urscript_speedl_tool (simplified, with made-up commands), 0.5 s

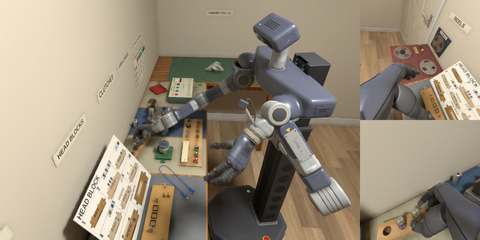R -243 893 1014, -51 77 -39, -61 0 79, 22, tips 15 21 124, 16 72 125, 6 44 74, -10 40 66, -22 39 60. L 91 555 537, -70 65 31, 20 -24 95, 96, tips 15 12 123, 21 -106 124, 4 -106 125, -13 -107 122, -28 -104 102. Base. Camera 972, 0 59 81, 100 1 0

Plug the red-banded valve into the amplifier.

right: speedl(in_tool([-0.001, 0.000, 0.016, 0.00, -0.01, 0.00]), a=5)
right: rq_move(231)
right: set_thumb([0.000, 0.022, 0.000])
right: set_index([0.000, -0.022, 0.000])
right: set_middle([0.000, 0.000, 0.000])
right: set_ring([0.000, 0.000, 0.000])
right: set_little([0.000, 0.000, 0.000])
left: speedl(in_tool([0.000, 0.000, 0.000, 0.00, 0.00, 0.00]), a=5)
left: rq_move(0)
left: set_thumb([0.000, 0.000, 0.000])
left: set_index([0.000, 0.000, 0.000])
left: set_middle([0.000, 0.000, 0.000])
left: set_ring([0.000, 0.000, 0.000])
left: set_little([0.000, 0.000, 0.000])
set_base([0.000, 0.000, 0.000])
